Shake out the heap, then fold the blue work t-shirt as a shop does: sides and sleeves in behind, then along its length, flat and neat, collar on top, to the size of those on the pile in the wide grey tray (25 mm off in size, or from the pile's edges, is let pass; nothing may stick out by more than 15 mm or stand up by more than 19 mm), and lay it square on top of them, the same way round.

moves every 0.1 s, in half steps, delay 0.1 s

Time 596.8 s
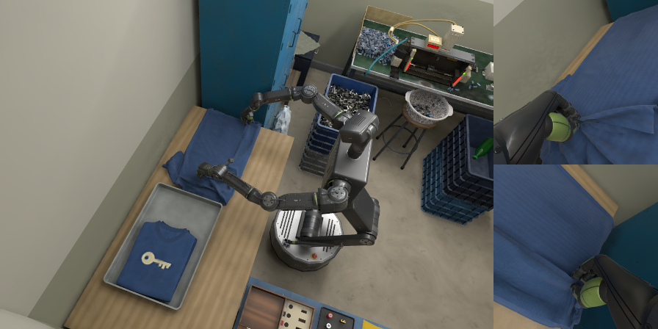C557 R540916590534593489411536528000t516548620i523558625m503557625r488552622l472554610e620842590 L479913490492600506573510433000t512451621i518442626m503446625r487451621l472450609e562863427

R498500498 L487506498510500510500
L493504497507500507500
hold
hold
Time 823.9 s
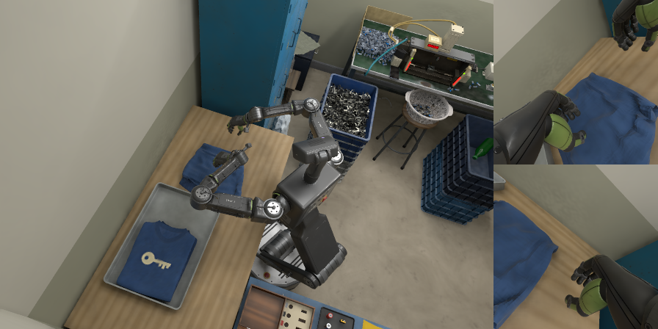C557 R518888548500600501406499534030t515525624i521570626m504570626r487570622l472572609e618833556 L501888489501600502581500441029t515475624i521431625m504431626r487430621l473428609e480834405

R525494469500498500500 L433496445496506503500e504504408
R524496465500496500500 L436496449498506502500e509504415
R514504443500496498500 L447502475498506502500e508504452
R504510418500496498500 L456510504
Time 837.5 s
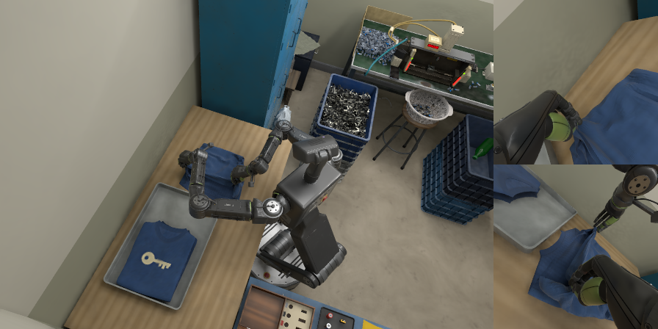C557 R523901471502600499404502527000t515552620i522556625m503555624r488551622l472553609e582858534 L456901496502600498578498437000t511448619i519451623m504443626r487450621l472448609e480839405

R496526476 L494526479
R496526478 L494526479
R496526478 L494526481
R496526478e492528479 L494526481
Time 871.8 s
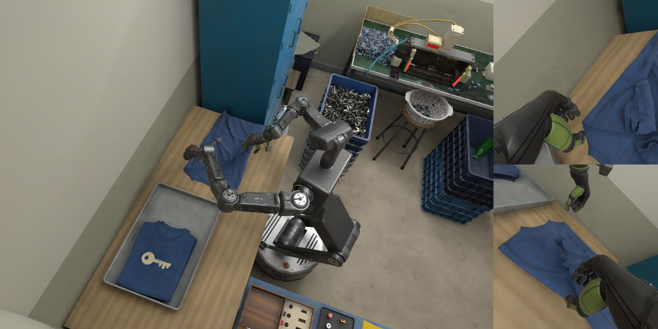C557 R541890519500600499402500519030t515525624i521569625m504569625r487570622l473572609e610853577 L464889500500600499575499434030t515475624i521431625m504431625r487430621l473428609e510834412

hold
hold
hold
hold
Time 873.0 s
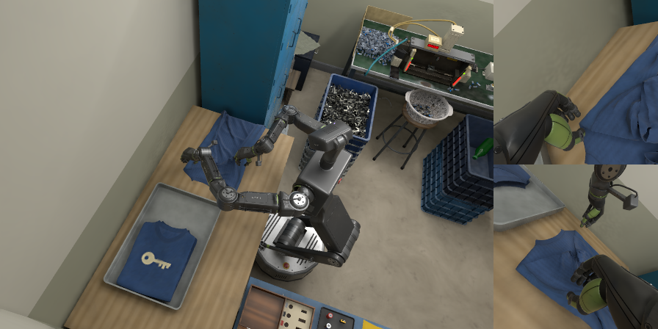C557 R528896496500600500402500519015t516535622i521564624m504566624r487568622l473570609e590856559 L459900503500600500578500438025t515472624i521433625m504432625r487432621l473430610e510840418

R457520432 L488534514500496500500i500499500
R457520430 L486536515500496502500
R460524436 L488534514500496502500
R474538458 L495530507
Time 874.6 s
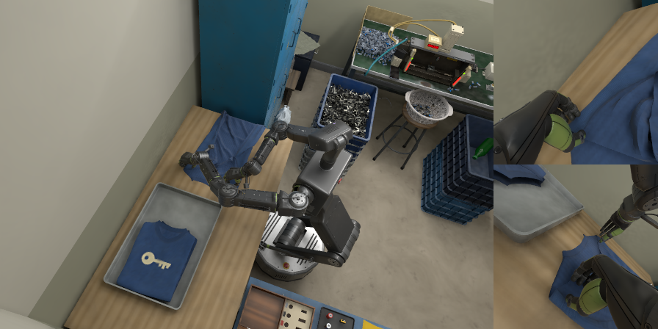C557 R516916478500600500402500519026t515527624i521567625m504567625r487568622l473570609e581866540 L456916506500600500580500440027t515474624i521432625m504432625r487432621l473430610e511848426

R502502502
R502502502 L504500501
R502502502 L504500499
L504502499
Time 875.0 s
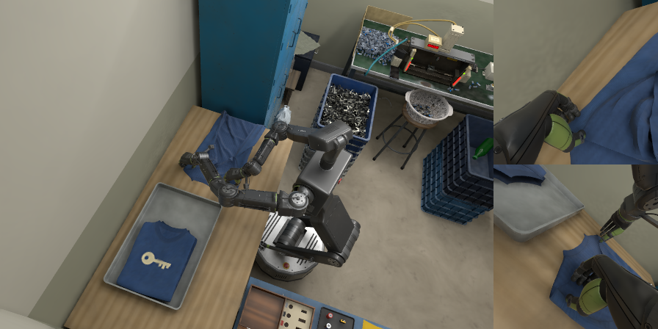C557 R516917478500600500402500519026t515527624i521567625m504567625r487568622l473570609e581867540 L456916506500600500580500440027t515474624i521432625m504432625r487432621l473430610e511849426

R502502500 L502502500
Lt500501500m500499500r500502500l500502500
R504502501 L502500502t500496499i500502499m500501500r500505500l500505500
R504502501 L502502502t501490498i500505499m500502500
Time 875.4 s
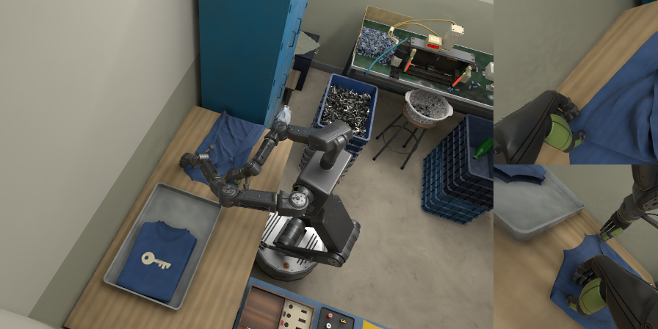C557 R516917478500600500402500519026t515527624i521567625m504567625r487568622l473570609e581867540 L456917506500600500580500440026t515474624i521433625m504432625r487434621l473432610e511849426

R502504502 L504502499t501486497i500507499m500503500
R502504500t499499501 L504500499m500503499
R503502493 L502500489t500496500r500502500l500502500
R503502485i500500501m500501501 L500502480t500502501m500502500r500503500l500503500
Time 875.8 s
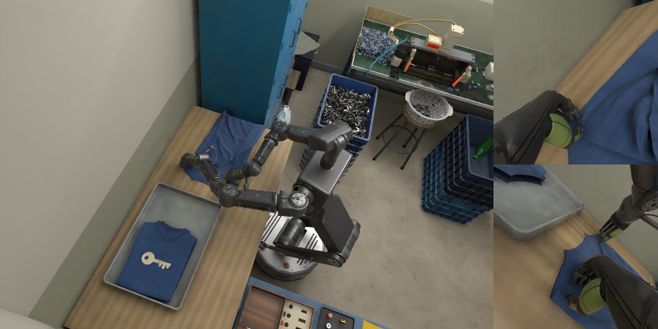C557 R516917478500600500402500519026t514527624i521567625m504567625r487568622l473570609e581867540 L456918505500600500580500440008t516461621i521440624m504436624r487437621l473435610e511849426

R505502481 L499502474t499505502i500499501m500501501
R504502477 L499500474t499505502r500502500l500502500
R504502477t502499500 L499500474r500502500l500502500
R504502479 L502502475t500503501m500501500r500502500l500502500
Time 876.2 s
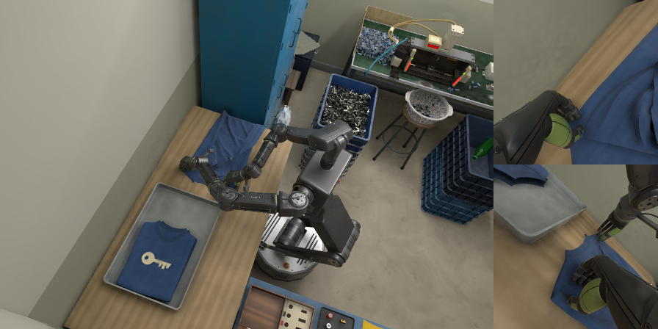C557 R516917474500600500402500519026t513527625i521567626m504567625r487568622l473570609e579868537 L455919500500600500580500440013t515466623i521439625m504437625r487440621l473439610e511849420

R504502479t503499500i500500499 L501502473r500502500l500502500
R504502479 L501502473
R504502477 L499502474
R504502477 L499502474
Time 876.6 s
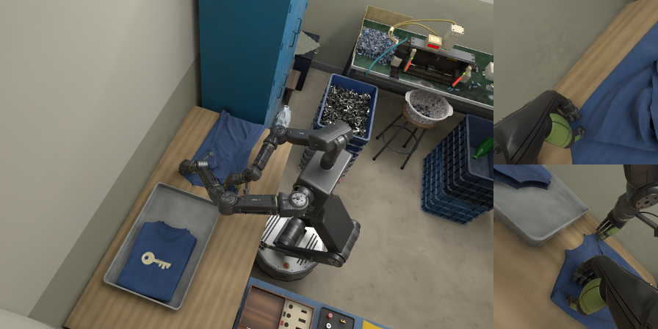C557 R517917470500600500402500519026t514526624i521567625m504567625r487568622l473570609e578868533 L455919495500600500580501440013t516466624i521439625m504438625r487442621l472440610e510849415

R504502479t502499500 L499502472t499502501
R504502479 L501502471
R504502477 L501502471
R504502479t502499500 L499502474r500501500l500501500
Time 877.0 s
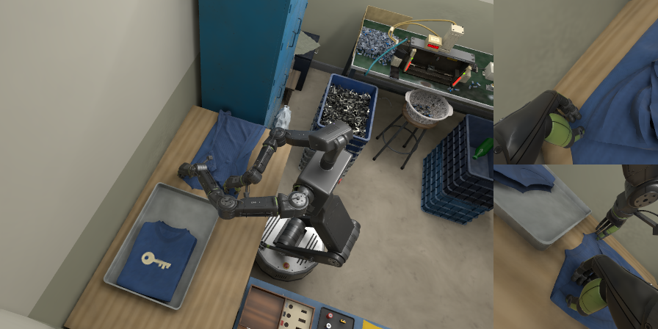C557 R517917465500600500402500519026t515526624i521567625m504567625r487568622l473570609e577868530 L454919489500600500580501440013t516467624i521439625m504438625r487442621l472441610e511849410

R504502479 L499502474
R504502479 L501502473
R503502485 L501502482
Ri500501501r500497500l500498500
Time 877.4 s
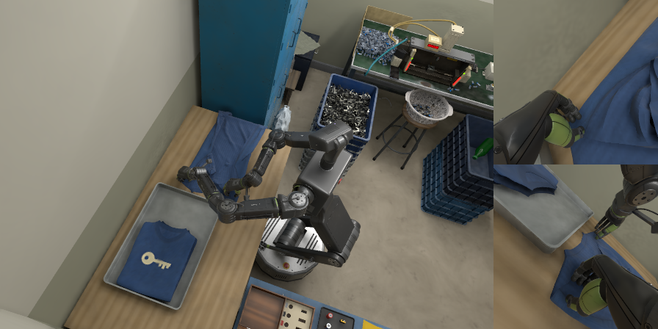C557 R517917462500600500402500519027t515526624i521567625m504567625r487568622l473570609e576869527 L454919484500600500580501440013t516467624i521439625m504438625r487443621l472441610e511849406

Rt501504499i500499500m500498499r500494500l500495500
Rt501508498i500497499m500497499l500495500 Lm500500501
hold
Rt500505500 L504502497
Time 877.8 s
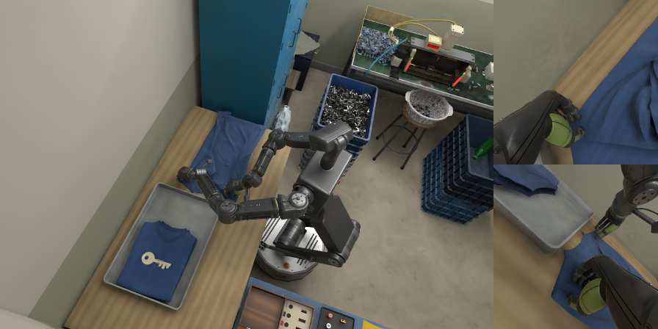C557 R517918462500600500402500519019t516531623i521565624m504565625r487562622l472565609e576869527 L454919484500600500580500440013t515467624i521439625m504438625r487443621l472441610e511849406

Rt500501500 Lr500501500
Rl500499500 Lt500501500i500500501
Rt500499500r500499500l500498500
Rt500498501i500501501 Lm500501500l500501500
hold
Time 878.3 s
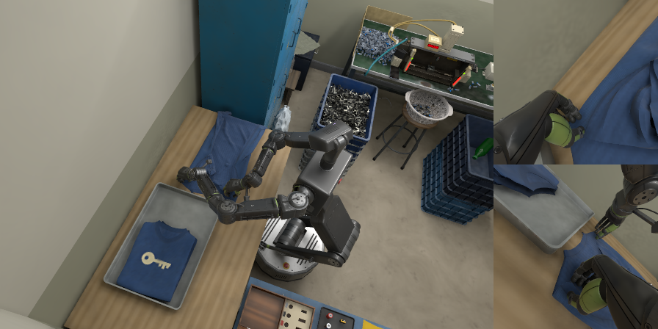C557 R517918461500600500402500519019t515532623i521565625m504565624r487561622l472563609e576869527 L454919484500600500580501440012t516467624i521440625m504439625r487444621l472442610e511849406

Rt500497501m500500501 Lt499500500
Rm500499501r500499500
hold
Rr500499500l500499500 Lr500501500
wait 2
L504482499
L506466499t500502500i500498500m500499500r500497500l500497500
R504500499 L506456501t500506500i500494500m500495500r500491500l500493500
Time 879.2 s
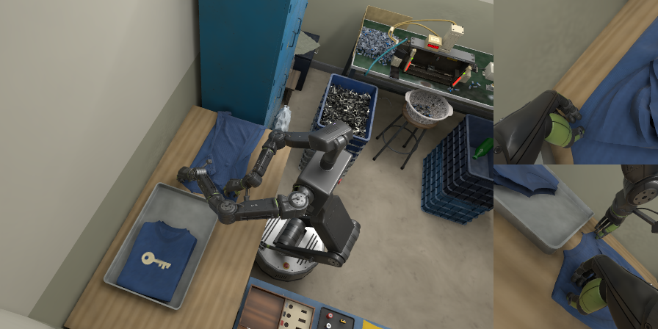C557 R517918462500600500402500519020t515530624i521565625m504564625r487560622l472562609e576869527 L454918484500600500580500440012t515467624i521440626m504439625r487445621l472442609e511848405

L509456504r500489500
L518466511497496494500t500517500i500484500m500484500r500485500l500482500
L530482521494494489500t500526500i500476500m500476500r500473500l499472499
L535490526492494487500t500525500i500475500m500479501r500476501l499473498
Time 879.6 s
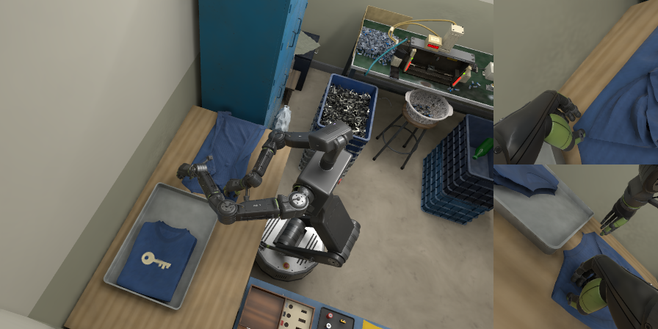C557 R517917461500600500402500519020t515530624i521565625m504564625r487560622l472562609e576869527 L457909485503600499581497442036t515478624i521428626m504428625r487430622l472428610e511845406

L535490526492492489500m500484500l501484497
L535490524492492489500t500507500r500491499l501494498
L537492524492492487500e499486531
L535492524492492487500
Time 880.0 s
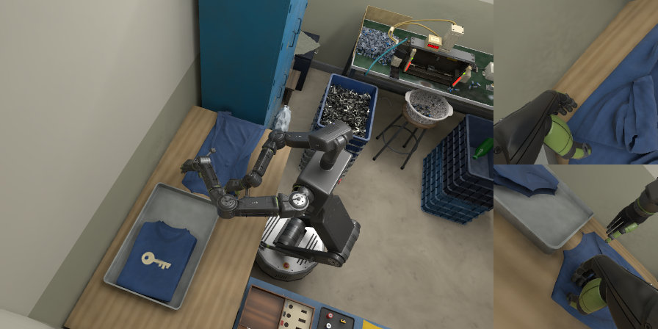C557 R517917462500600500402500519020t515530624i521565625m504564625r487560622l472562609e576869527 L463908490510599494583488446076t515499624i521407626m504408626r487409622l472406608e510843410

L535490524492492489500r500499500
L537490524494492489500
L535490524494492487500
L535492524492494487500
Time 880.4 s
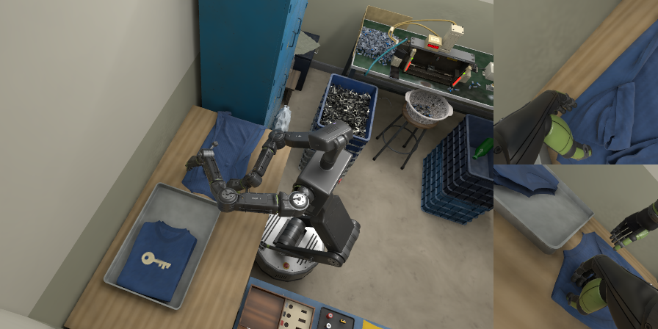C557 R517917462500600500402500519020t515530624i521565625m504564625r487560622l472562609e576868527 L472906495521597489585476453078t515500624i521407626m504407625r487406621l472405607e510841419

L533494523492494489500
L523504514
L511516504500498498500
L504524499
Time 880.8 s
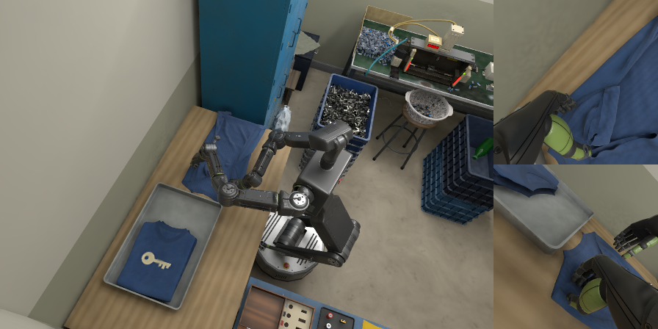C557 R517917462500600500402500519020t515530624i521565625m504564625r487560622l472562609e576868526 L477907499528595486585469457078t515500624i521407626m504407625r487406621l472405607e510841423

L502526500
L504524501
L504522499
L504512499
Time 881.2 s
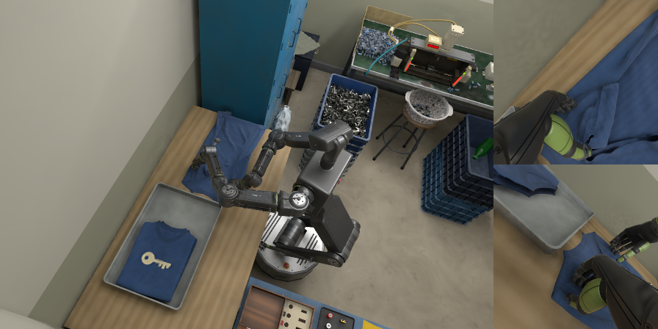C557 R517917462500600500402500519020t515530624i521565625m504564625r487560622l472562609e576868526 L478913499528595486585468457078t515500624i521407626m504407625r487406621l472405607e511845424

L502502500
hold
hold
L513496502
L525496506
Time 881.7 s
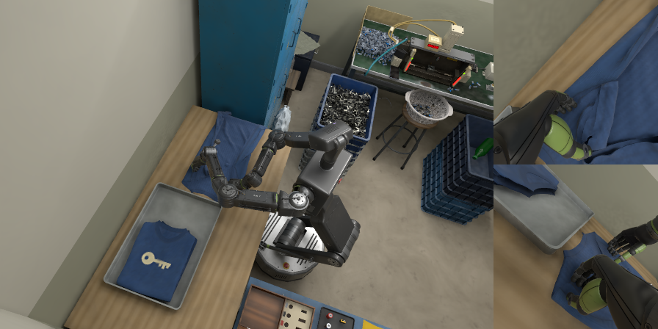C557 R517917462500600500402500519020t515530624i521565625m504564625r487560622l472562609e576868526 L478914499528595486585469457078t515500624i521407626m504407625r487406621l472405607e511845424

L530496507e500488500
L530496507e500492500
L530496507e500498500
L529498505498500500500
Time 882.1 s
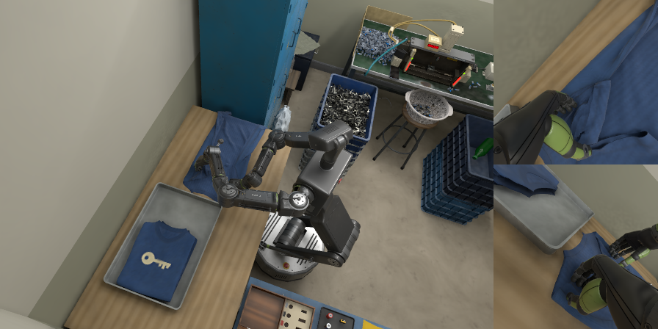C557 R517918462500600500402500519020t515530624i521565625m504564625r487560622l472562609e576869527 L484914500528595486585469457078t515500624i521407626m504407625r487406621l472405607e510843423

L527496505
L528496507
L528496507
L530496507
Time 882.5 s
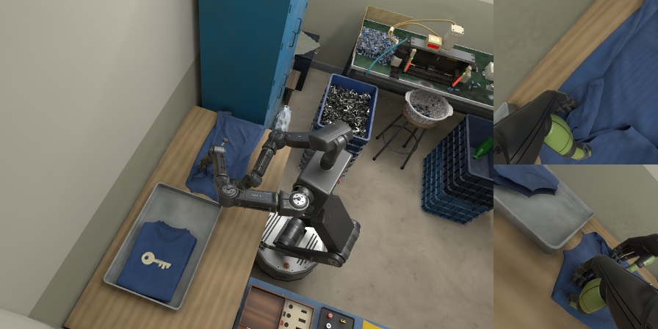C557 R517917462500600500402500519020t515530624i521565625m504564625r487560622l472562609e576869527 L489913501528595485585469458078t515500624i521407626m504407625r487406621l472405607e511843424

L530496507
L530496507
L530496509
L530494509
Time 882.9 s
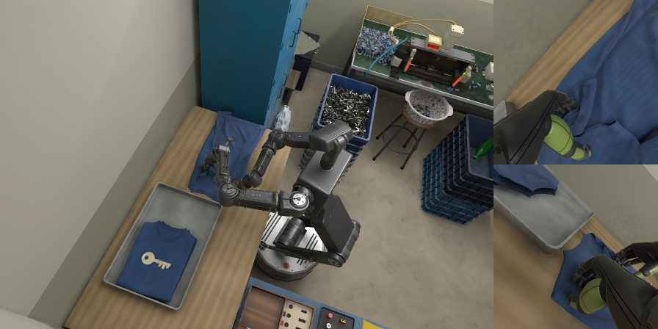C557 R517917462500600500402500519020t515530624i521565625m504564625r487560622l472562609e576869526 L495913503528595486585469458078t515500624i521407626m504407625r487406621l472405607e511843424

L532494508
L532494507
L532496507
L528496507
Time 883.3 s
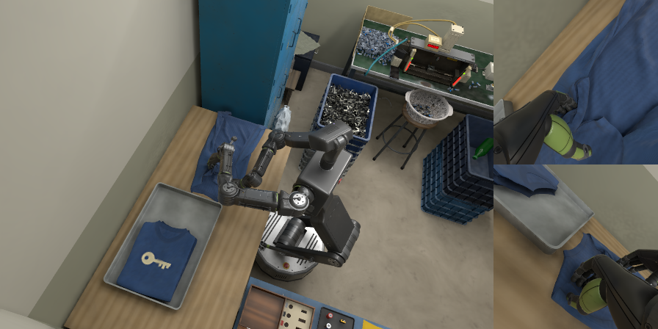C557 R517917462500600500402500519020t515530624i521565625m504564625r487560622l472562609e576869526 L501912505528595486585469458078t515500624i521407626m504407625r487406621l472405607e511842426

L519496505
hold
hold
hold
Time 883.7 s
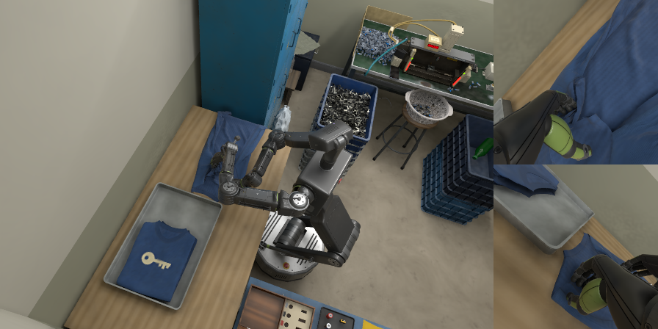C557 R517917462500600500402500519020t515530624i521565625m504564625r487560622l472562609e576869526 L504912505528595486585469458078t515500624i521407626m504407625r487406621l472405607e511842426

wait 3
L500496500503500504500t500499500m500501500r500502500l500501500
L486478501506504511500t500496500i500504500m500504500r500504500l500503501e498486488
L473460499511508518500t500490500i500509500m500510500r500510500l500508502e498472476
L471460495511508518500t500488500i500510500m500512500r500512500l500517502e497478474
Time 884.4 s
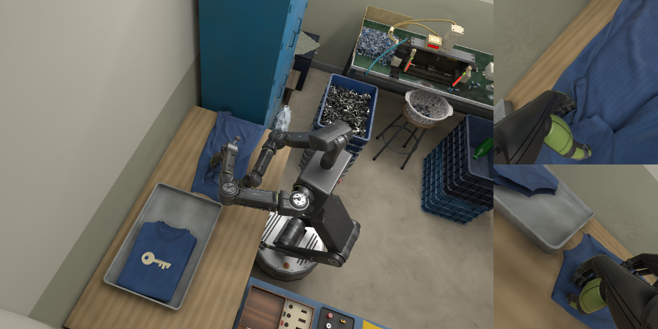C557 R517917462500600500402500519020t515530624i521565625m504564625r487560622l472562609e576869526 L501909506522597488586475455074t515498624i521409626m504409625r487409621l472407608e511839423

L476476490506504513500t500489500i500510500m500512500r500512500
L476480490506504509500t500490500i500511500m500512500r500512500l500511500
L476484488503504508500t500490500i500511500m500511500r500511500l500503500
L478482490503504508500t500491500i500507500m500505500r500505500l500504500
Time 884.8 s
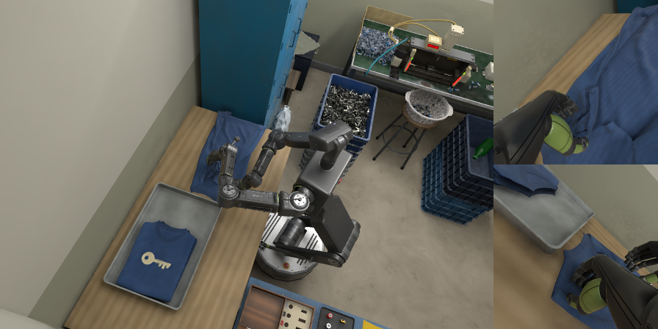C557 R517918461500600500402500519021t515529624i521566625m504564625r487560622l472562609e576869526 L495904504513599493585485450045t515484625i521423626m504425625r487424622l472425609e510837418

L478482490505504507500t500497500i500506500m500504500r500504500
L477482488506504509500t500497500
L477482488506502509500t500498499i500503499
L480482489505504507500t501490498i500506499m500503499
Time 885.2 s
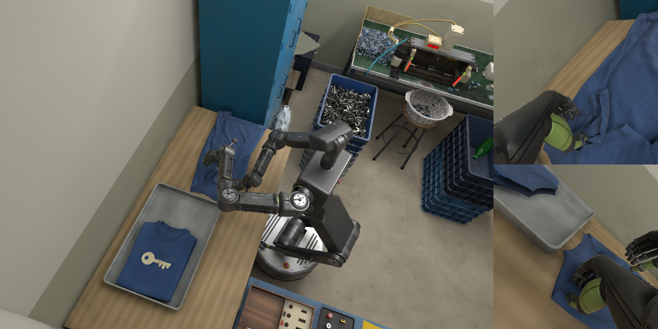C557 R517918461500600500402500519021t515529624i521566625m504564625r487560622l472562609e576869526 L489901501507600496585492448033t515478625i521430626m504430625r487430622l472427610e510837413

L478482490505504507500t500499500i501500500m500501500
L477482488504504509500i500499500m500499500
L480482489503504508500m500499500
L489488494503502504500
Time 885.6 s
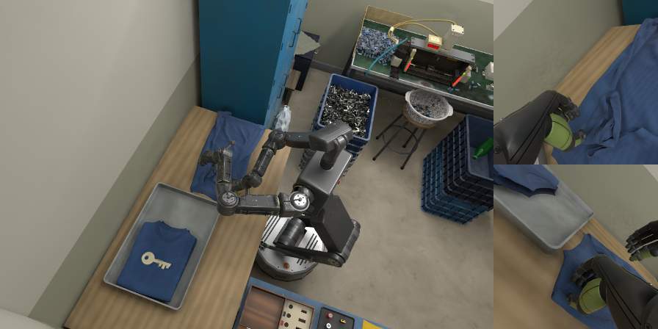C557 R517918461500600500402500519021t515529624i521566625m504564625r487560622l472562609e576869526 L484898499501600499583499445029t515475624i521431625m504431625r487430622l472428610e510836409

hold
hold
L502498502
hold
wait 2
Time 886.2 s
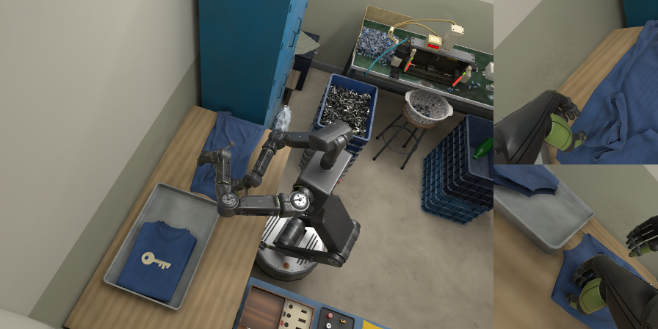C557 R517918461500600500402500519021t515529624i521566625m504564625r487560622l472562609e576869527 L482897498500600500583500445030t515476624i521431625m504431625r487430622l472428610e511836408

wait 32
R507466503
R512440510
R524446532500498500500
R536470554500496500500t500497500i500502500m500503500r500508500l500508500
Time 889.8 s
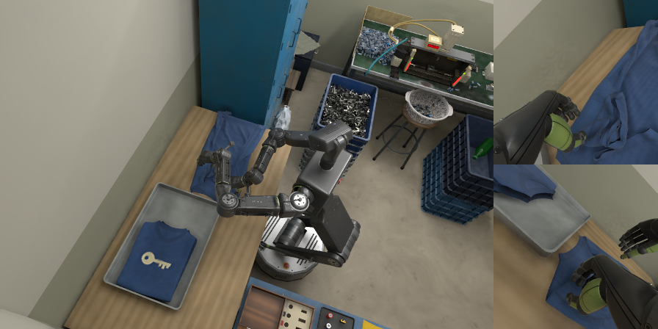C557 R519909464500600500402500518021t515529624i521566625m504564625r487560622l472562609e577866531 L482897498500600500583500445030t515476624i521431625m504431625r487430622l472428610e511836408

R539482568500494500500e528492574
R541486568500494500500i500501500m500503500e531490574
R540486566500494500500r500502500e535492569
R540484564500494500500e538492564
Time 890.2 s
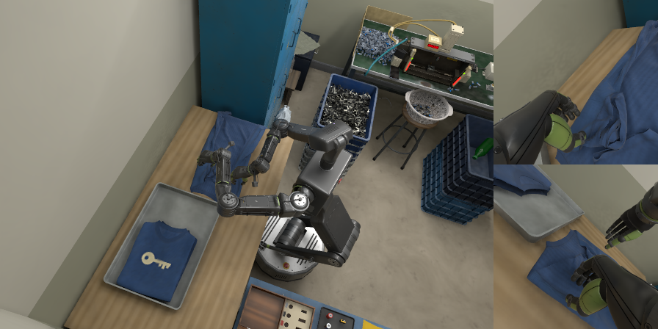C557 R527906479499600500401499514026t515526624i521567625m504567625r487568622l472570609e583864547 L482897498500600500583500444030t515476624i521431625m504431625r487430622l472428610e511836408

R540484566500494498500
R538484566500494498500
R538486566500494500500
R540484566500496500500
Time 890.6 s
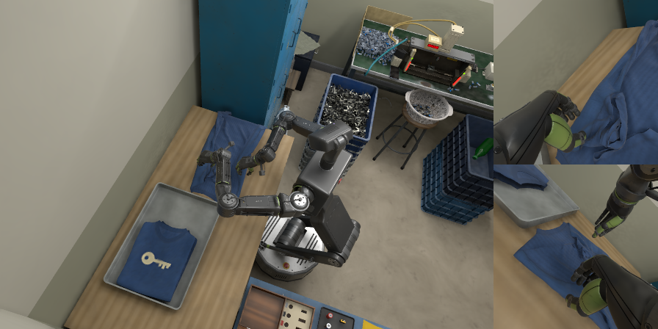C557 R535903493500600500400500509026t515526624i521567625m504567625r487568622l472570609e594863561 L482897498500600500583500445030t515476624i521431625m504431625r487430622l472428610e511836408

R540484566500496500500
R538486562500494500500e560482552
R523490539
hold
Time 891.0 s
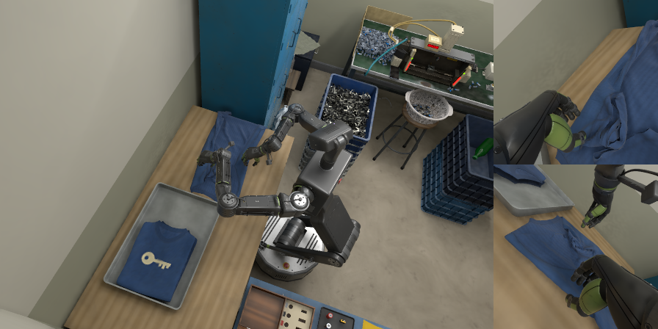C557 R542901506500600500400500506026t515526624i521567625m504567625r487568622l472570609e605860571 L483897498500600500583500445030t515476624i521431625m504431625r487430622l472428610e511836408

R502498500
hold
R504498499 L504500499500498502500t500496500i500504500m500504500r500504500l500505500
R514498498 L516510499500492502500t501492499i500503500m500502500
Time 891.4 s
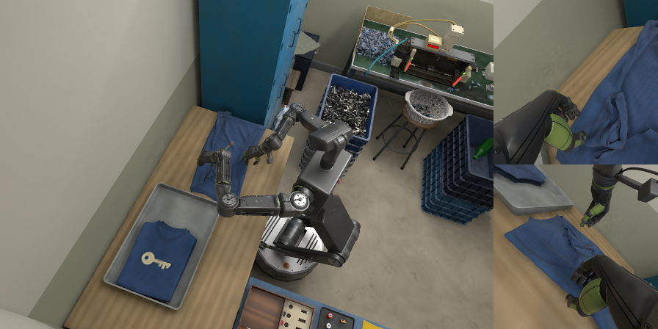C557 R542901506500600500400500506026t515526624i521567625m504567625r487568622l472570609e605860572 L482897498499600500584501445029t515475624i521432625m504432625r487431622l472429610e511836408

R524498496 L530522499500486500500t500496500i500503500m500503500
R528500495 L536528498500482500500t501490498i500504499m500502499
R528498495 L536528496500482500500t499502500i500499500m500499500
R527498493 L536528496500482500500t500494498i500503499m500502499
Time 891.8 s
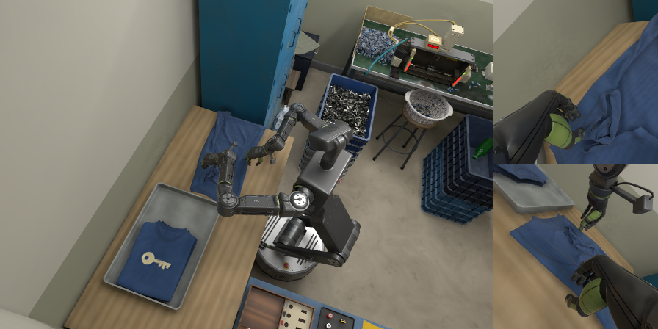C557 R547901505500600500400500506026t515526624i521567625m504567625r487568622l472570609e607861572 L489903498499600500589501455017t516467623i521436625m504434624r487434622l472432610e510839410

R525498493 L534528498500482500500t499505501i500499501m500500501
R518500497 L522526498
L508522499
R502498500 L504522499
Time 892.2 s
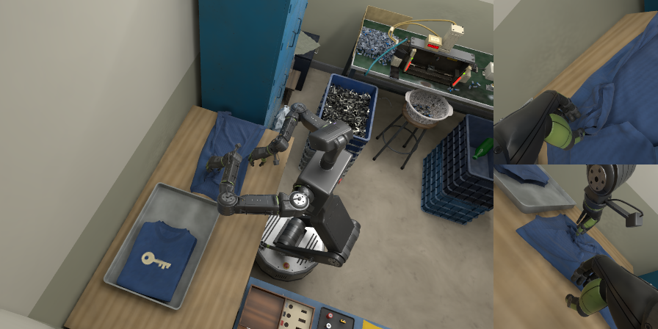C557 R551901504500600500400500506026t515526624i521567625m504567625r487568622l472570609e608861573 L493909497499600500593501463021t515471624i521435626m504434625r487434622l472432610e510843413

L502522500
L502520500e500502510
L502518500e501504508
L502510500500498500500
